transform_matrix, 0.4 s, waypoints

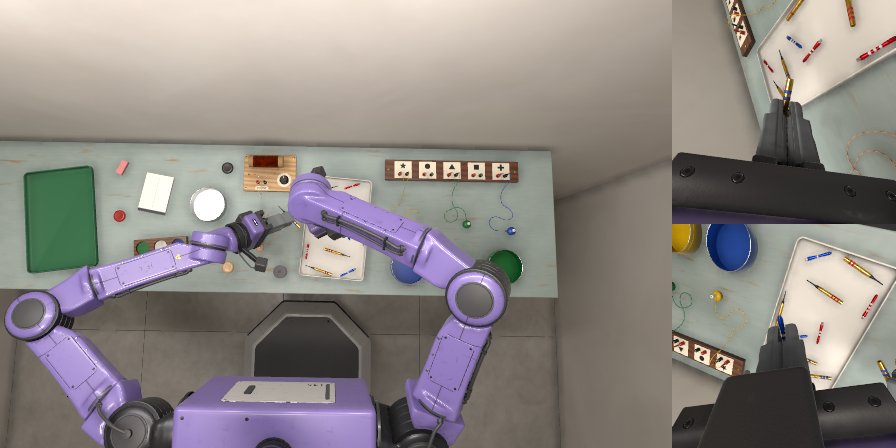R 455 -116 173, -16 -34 -93, -42 88 -24, 5. L 483 24 113, 38 -71 -59, -42 43 -80, 6. Base. Camera 341 -89 1169, 13 -1 -99, 2 -100 1
right matrix: -0.894 -0.417 -0.164 0.455 -0.347 0.875 -0.337 -0.116 0.284 -0.245 -0.927 0.173; gripper: 0.005
left matrix: -0.820 -0.425 0.383 0.483 -0.555 0.428 -0.713 0.024 0.139 -0.798 -0.587 0.113; gripper: 0.006
base: 0.000 0.000 0.000

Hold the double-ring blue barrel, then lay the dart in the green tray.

right matrix: -0.423 -0.881 -0.210 0.455 -0.756 0.471 -0.454 -0.056 0.499 -0.033 -0.866 0.160; gripper: 0.000
left matrix: -0.502 -0.778 0.379 0.476 -0.606 0.004 -0.796 0.024 0.617 -0.629 -0.473 0.119; gripper: 0.000
